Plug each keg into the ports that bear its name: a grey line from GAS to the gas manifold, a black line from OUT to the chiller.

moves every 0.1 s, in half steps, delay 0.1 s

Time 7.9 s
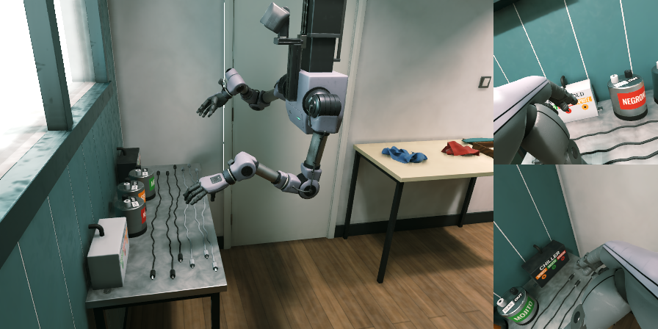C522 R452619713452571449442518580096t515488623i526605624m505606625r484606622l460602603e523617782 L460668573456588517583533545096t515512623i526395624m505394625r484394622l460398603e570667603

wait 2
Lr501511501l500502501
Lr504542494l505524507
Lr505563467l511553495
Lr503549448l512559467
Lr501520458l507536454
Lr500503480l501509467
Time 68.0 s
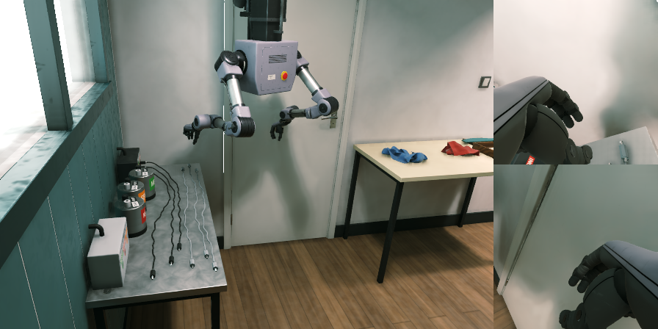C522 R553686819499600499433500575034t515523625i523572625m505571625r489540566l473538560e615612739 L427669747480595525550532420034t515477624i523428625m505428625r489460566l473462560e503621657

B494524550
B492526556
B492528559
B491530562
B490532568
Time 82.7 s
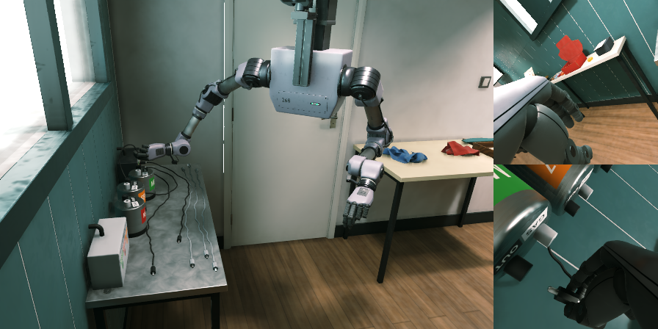C522 R372662675405503532468501405011t513533625i522560626m505558626r488543555l472540550e464592705 L598669531485595472555532577034t515477624i523428625m505428625r489460566l473462560e653621636

R499506502492500505500
R500516504485500509500
R501524506480500509500
R502526504480500509500
R499526502487500506500
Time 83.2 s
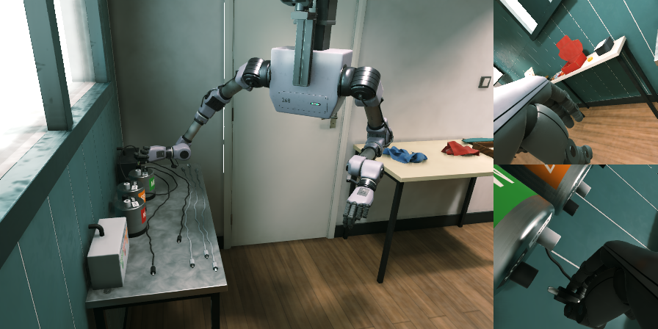C522 R372666676405501532468487406011t513533625i522560626m505558626r488543555l472540550e467602702 L598669531485595472555532577034t515477624i523428625m505428625r489460566l473462560e653621636

R500526500493500503500
R499522502497500501500
R499516502
R502514501
R505514503501500498500
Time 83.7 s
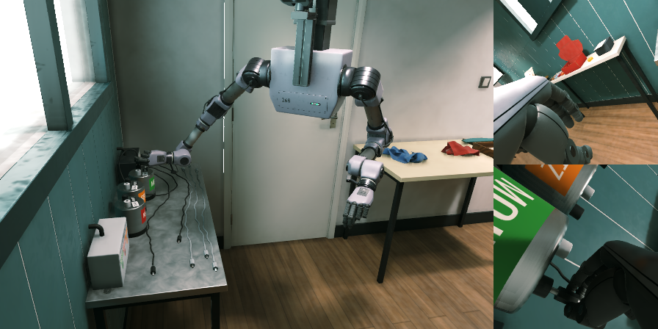C522 R372671676405500532468483407011t512533625i522560626m505558626r488543555l472540550e469608697 L598669531485595472555532577034t515477624i523428625m505428625r489460566l473462560e653621636

Rt505525491i499485495
Rt505528489i499483494m500487494
Rt506531488i499482493m500486493
Rt506532486i498481492m500485492
Rt507536483i498478491m500482491l500500501
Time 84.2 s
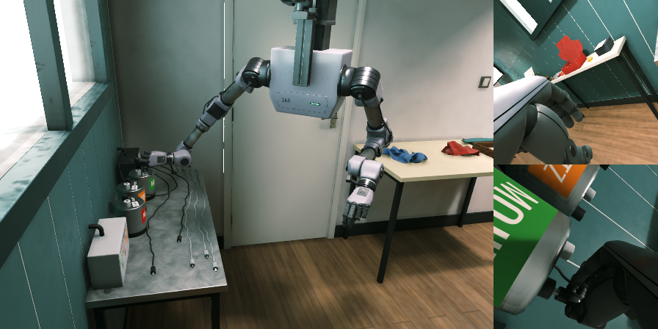C522 R372672676405500532469484407010t512534624i522560626m505559626r488543555l472540550e469608697 L598669531485595472555532577034t515477624i523428625m505428625r489460566l473462560e653621636

R507512504499502497500t509543477i498474488m500478488
R508518505t509544476
R510522506500502496500t509544475m500478487
R512522507i498473487m500477487
R514526511501502494500
R519530512
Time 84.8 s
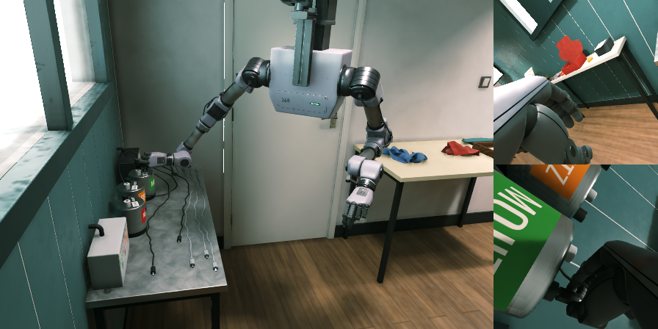C522 R372673676405501532468483407009t510536624i522560626m505560626r488543555l472540551e470610696 L597669531485595472555532577034t515477624i523428625m505428625r489460566l473462560e653620636

R520536513503502492500
R523538517
R518532516
R517530515
R509520513504502493500
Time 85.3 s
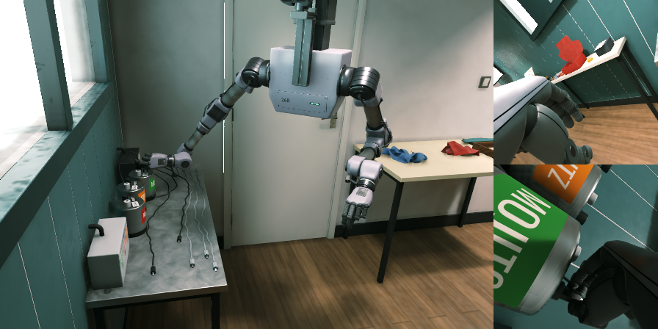C522 R373675676405501532469482407009t510538623i522563627m505562627r488543555l472540551e471611695 L597669531485595472555532577034t515477624i523428625m505428625r489460566l473462560e653621636

R500510512505502496500
R498508511
R497508512505502496500
hold
hold
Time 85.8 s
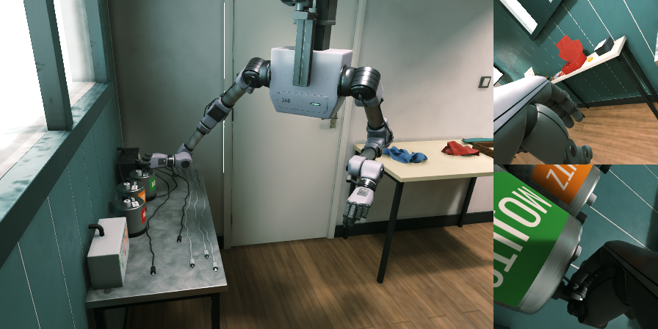C522 R373674675405500532469482407009t510538623i522562627m505562627r488543555l472540551e470611695 L598669531485595472555532577034t515477624i523428625m505428625r489460566l473462560e653621636

R498510511
hold
hold
R501506506501500498500t510540478i498471488
R503502499500500500500t508531485i498477491m500480490r500499502l500499501
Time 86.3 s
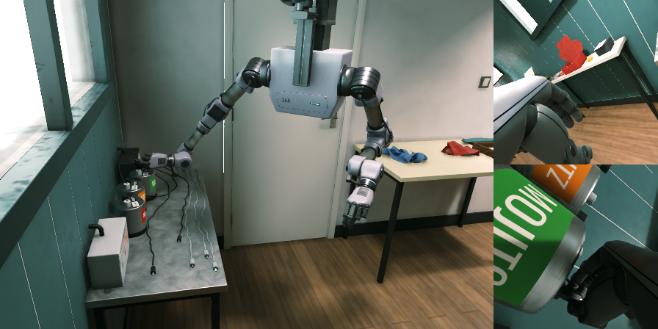C522 R372674675405501532469482407009t510537623i522562627m505561627r488543555l472540551e470611696 L598669531485595472555532577034t515477624i523428625m505428625r489460566l473462560e653621636

R500502500t506509496i499493496m500495495r500497506l501498505
Rt504490500i501505498m500506498r500498506l501498507
Rt504487501i501508499m500509499r500498507l500500506
R495500504t503486502i501508500m500509501r500499506l500500504
Rt501493501i500504500m500504500
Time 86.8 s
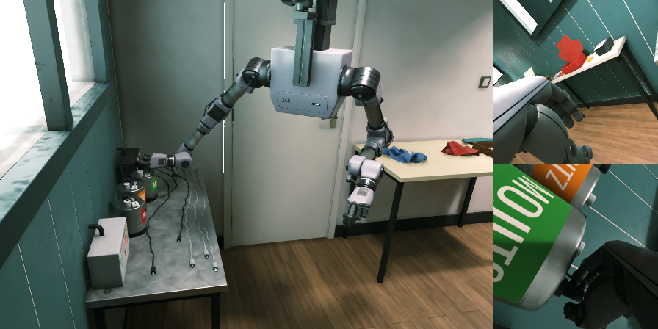C522 R373674675405501532469482407026t515527624i522568625m505568625r489540563l473538558e470611695 L598669531485595472555532577034t515477624i523428625m505428625r489460566l473462560e653621636

Rt500499500l500499501
R503500499t499500500i500501500
R517498496t499496500i500504500m500504500
R533496488499502497500
R551494482496502495500t500497500
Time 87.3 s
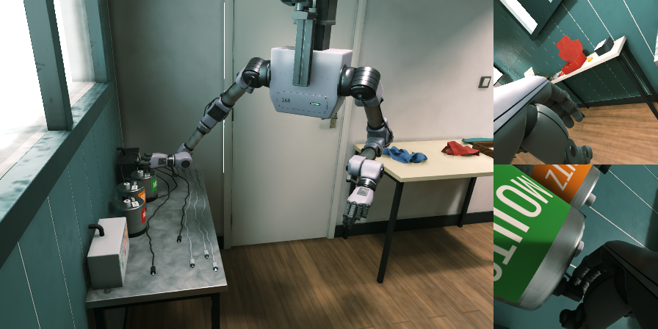C522 R375674675405501532469482407036t515521624i523572625m505572625r489540566l473538560e472610698 L598669531485595472555532577034t515477624i523428625m505428625r489460566l473462560e653621636

R562492480496502495500
R562490480494504494500
R551490482493504493500
R530494490
R509498496
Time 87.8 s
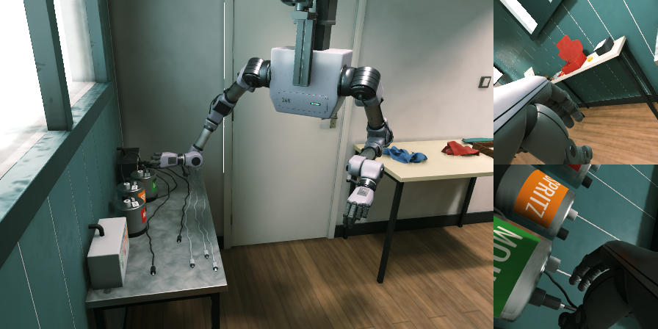C522 R389672670407508535465480409039t515520624i523574625m505574625r489540566l473537560e477605706 L598669531485595472555532577034t515477624i523428625m505428625r489460566l473462560e653621636

R500500500500500500500
hold
hold
B501500500
B508503500
B521508500
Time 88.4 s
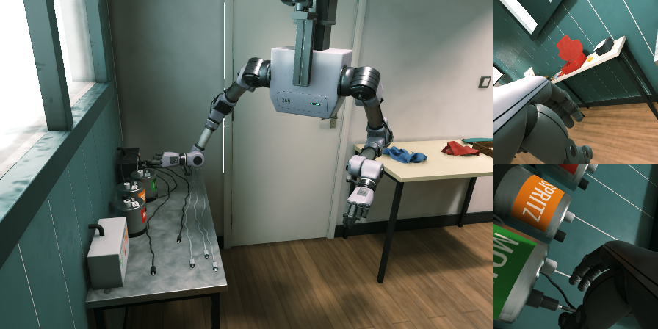C522 R389672669407508535464480409039t515520624i523574625m505574625r489540566l473537560e477605705 L598669531485595472555532577034t515477624i523428625m505428625r489460566l473462560e653621635

B536514499
B548519499
B554521499
B553521500
B548518500
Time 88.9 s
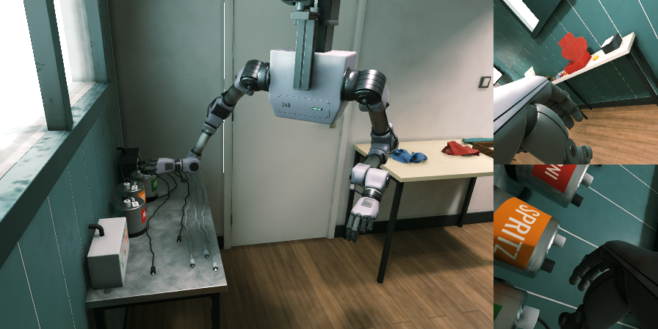C522 R387672644407508535464479409039t515520624i523574625m505574625r489540566l473537560e474605680 L595669505485595472555532577034t515477624i523428625m505428625r489460566l473462560e650621610

B538514500
B523509499
hold
hold
hold
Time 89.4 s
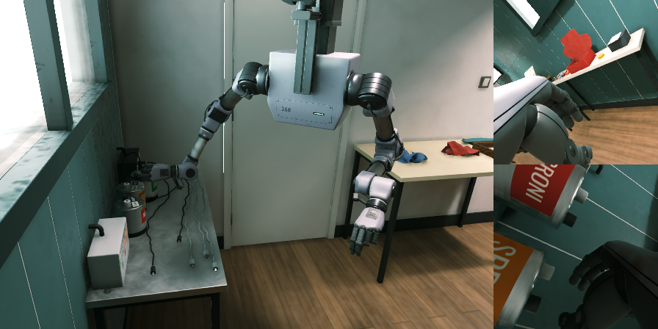C522 R386672633407508535464480409039t515520624i523574625m505574625r489540566l473537560e473605669 L594669494485595472555532577034t515477624i523428625m505428625r489460566l473462560e649621598

hold
hold
hold
hold
R514500471492504490500t500503500i500498500m500498500
R527500441483510482500t500506499r500500499
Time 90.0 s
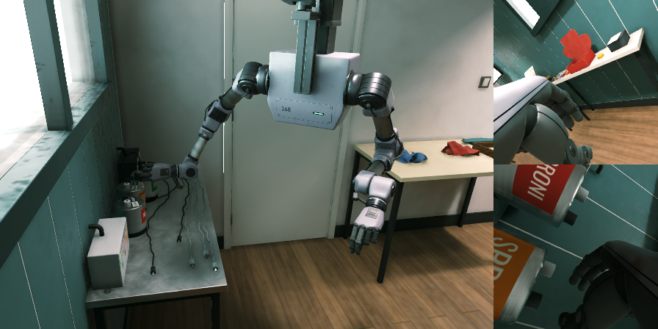C522 R386672633407509535464479409039t515520624i523574625m505574625r489540566l473537560e473605669 L594669494485595472555532577034t515477624i523428625m505428625r489460566l473462560e649621598

R536500419478514475500t501518496i499493499m500493498r500500498l500500498
R537502415478516475500t500500501i500499500m500499500r500501500l500500499
R536502416478514475500t500495501r500500501
R537502415476514474500l500500501
R535504413476514474500
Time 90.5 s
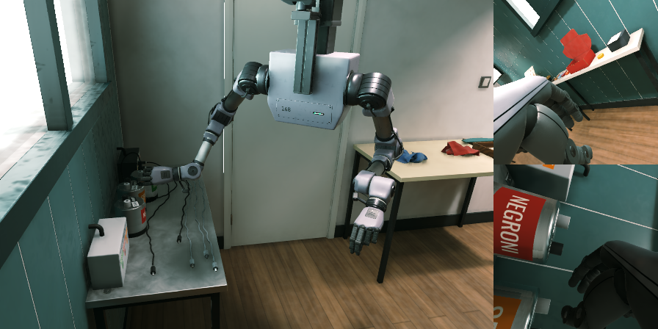C522 R395673613417536542448473419032t515524624i523571625m505571625r489540566l473537559e479611667 L594669494485595472555532577034t515477624i523428625m505428625r489460566l473462560e649621598

R533506412476514474500
R532508414476514474500
R532508414476514474500
R531510413475516472500
R531514413475516472500
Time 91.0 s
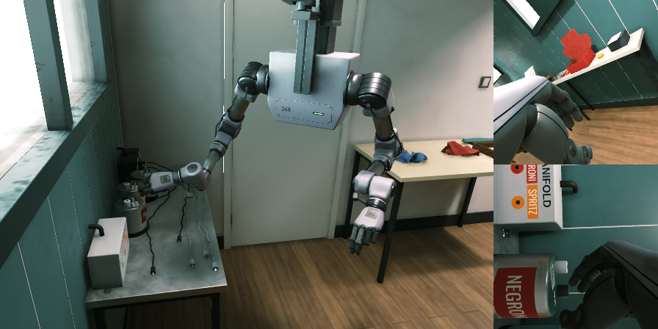C522 R404676591434563541431472433034t515523624i523571625m505571625r489540566l473538560e489627653 L594669494485595472555532577034t515477624i523428625m505428625r489460566l473462560e649621598

R528516414475514475500
R526518413475514475500
R525522412476516474500
R523526413476514474500
R521532409476514474500
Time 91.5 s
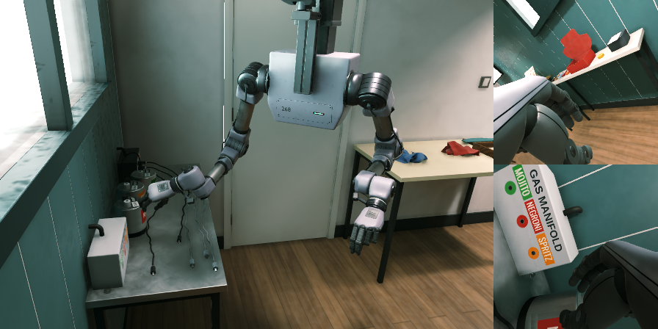C522 R412682568457584533417477450034t515523624i523571625m505571625r489540566l473538560e496638631 L594669494485595472555532577034t515477624i523428625m505428625r489460566l473462560e649621598

R520536411476514474500
R516540406476516474500
R515544408476516474500
R514546410476514474500
R513546411476514474500
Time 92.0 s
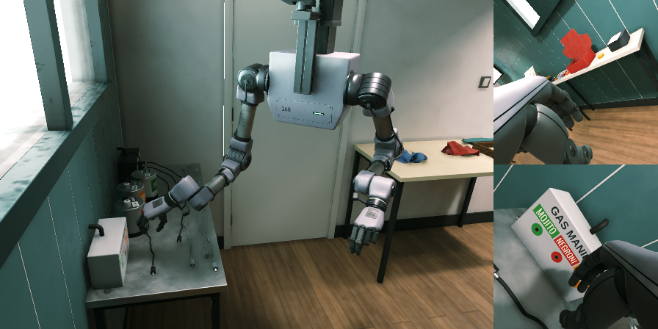C522 R418693543482597518407489465034t515523624i523571625m505571625r489540566l473538560e497642607 L594669494485595472555532577034t515477624i523428625m505428625r489460566l473462560e649621598

R512546420478514475500
R510546431479512477500
R506548457483510482500
R502546478486508484500
R501528494
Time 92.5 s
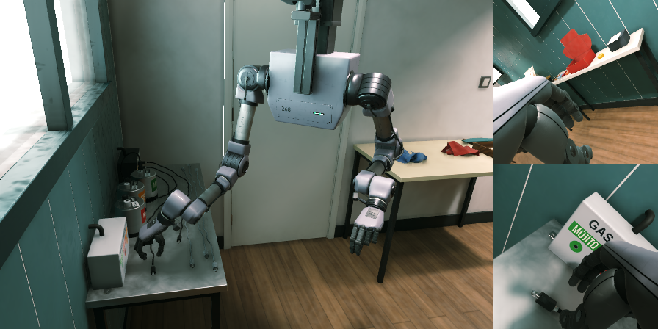C522 R421705526503600501403503476034t515523624i523571625m505571625r489540566l473538560e493640593 L594669494485595472555532577034t515477624i523428625m505428625r489460566l473462560e649621598

R498508499497502498500
hold
hold
hold
hold
R500512500500498500500t500503500i500498500m500497500
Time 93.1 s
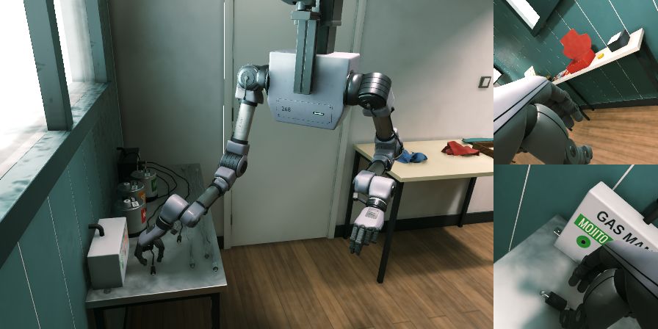C522 R421708525505600499403505478034t515523624i523571625m505571625r489540566l473538560e493640593 L594669494485595472555532577034t515477624i523428625m505428625r489460566l473462560e649621598

R502524501500496500500t500504500i500496500m500496500
R502532501t500501500i500499500m500499500
R500532500t501510498i500496499m500496499r500500499l500500499
R500528500t500501500i500500501m500499500r500500499l500500501
R500522500t500506499i500497500m500497500l500500499
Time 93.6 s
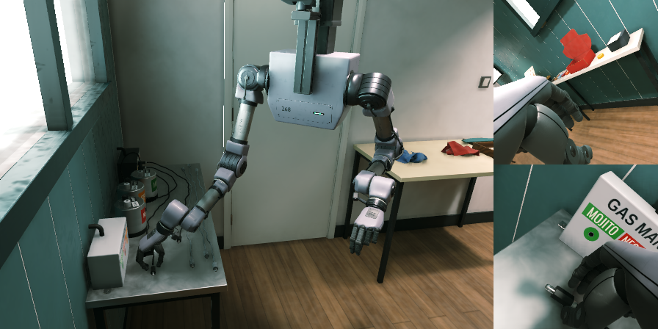C522 R421715525505600499403505476022t516530623i522567625m505567624r489540566l473537559e492639591 L594669494485595472555532577034t515477624i523428625m505428625r489460566l473462560e649621598

Rt501518494i499490497m500491497r500500498l500500498
R500504500t500497501i500499500m500500501r500500501l500501500
Ri500503501r500500501l500500501
Rt500490502m500505502
Rt500495501i500504501m500504501
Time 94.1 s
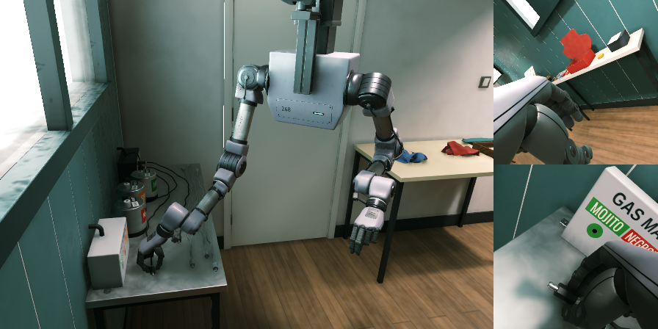C522 R421716525505600499403505476022t515527624i522565625m505564625r489540566l473538559e492639591 L594669494485595472555532577034t515477624i523428625m505428625r489460566l473462560e649621598

Rt500503500i500500501m500500501
Rt500507500i500497501m500496501
Ri500496501
Rt500505500i499494500m500495500
Rt499500500i500497500m500494500
